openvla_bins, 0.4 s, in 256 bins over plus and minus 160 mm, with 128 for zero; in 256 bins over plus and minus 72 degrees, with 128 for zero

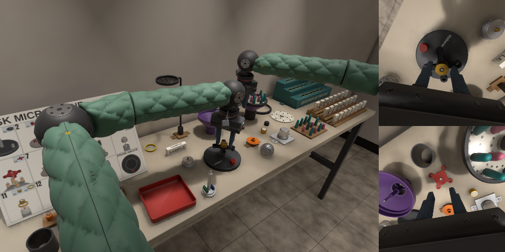R 235 -93 1029, -3 84 54, 93 -17 33, 33. L 134 65 854, -4 85 53, -87 -28 39, 40. Camera 587, 4 -84 -54

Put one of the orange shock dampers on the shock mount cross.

128 128 128 128 128 128 78 105 112 103 129 110 117 67
